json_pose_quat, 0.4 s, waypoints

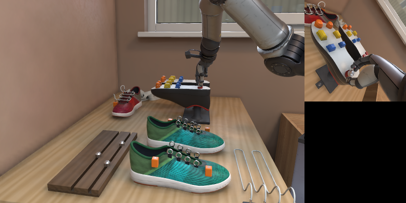R 1 -508 175, 1 0 -100, -68 -73 -1, 25, tips 12 20 104, 20 58 105, 5 58 105, -9 33 55. Base. Camera 855 112 382, -66 -70 -27, -73 68 0
{"arm": {"position": [0.001, -0.508, 0.175], "rotation": [0.002, -0.930, 0.368, -0.006], "gripper": 0.025, "thumb": [0.012, 0.020, 0.104], "index": [0.020, 0.058, 0.105], "middle": [0.005, 0.058, 0.105], "ring": [-0.009, 0.033, 0.055]}, "base": [0.000, 0.000, 0.000]}

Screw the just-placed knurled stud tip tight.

{"arm": {"position": [-0.001, -0.508, 0.174], "rotation": [0.003, -1.000, -0.012, 0.000], "gripper": 0.026, "ring": [-0.009, 0.034, 0.056]}}
